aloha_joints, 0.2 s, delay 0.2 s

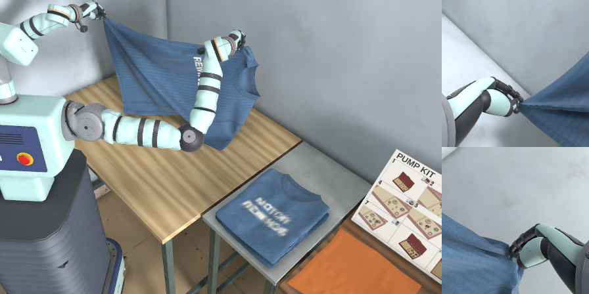R joints -15 80 64 94 81 -69 34, 400 -689 441, 55 -30 -78, 69 -36 62, 0, tips 10 36 102, 16 48 105, 3 49 105. L joints 97 18 -46 86 50 -84 79, 572 -156 435, 55 -29 -78, -69 37 -62, 0, tips 14 -50 97, 20 -52 107, 4 -38 101. Torso joints 241. Base. Camera -887 -623 1174, 72 -2 -69, 2 -100 5
[1.701, 0.310, -0.804, 1.505, 0.881, -1.471, 1.377, 0.00, 0.014, -0.050, 0.097, 0.020, -0.052, 0.107, 0.004, -0.038, 0.101, -0.263, 1.393, 1.117, 1.635, 1.414, -1.205, 0.585, 0.00, 0.010, 0.036, 0.102, 0.016, 0.048, 0.105, 0.003, 0.049, 0.105, 0.241, 0.000, 0.000, 0.000]

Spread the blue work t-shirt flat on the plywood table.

[1.723, 0.306, -0.797, 1.440, 0.870, -1.379, 1.304, 0.00, 0.016, -0.062, 0.089, 0.016, -0.027, 0.094, 0.004, -0.036, 0.100, -0.259, 1.389, 1.149, 1.623, 1.396, -1.211, 0.585, 0.00, 0.016, 0.062, 0.088, 0.017, 0.029, 0.095, 0.003, 0.039, 0.100, 0.241, 0.000, 0.000, 0.000]
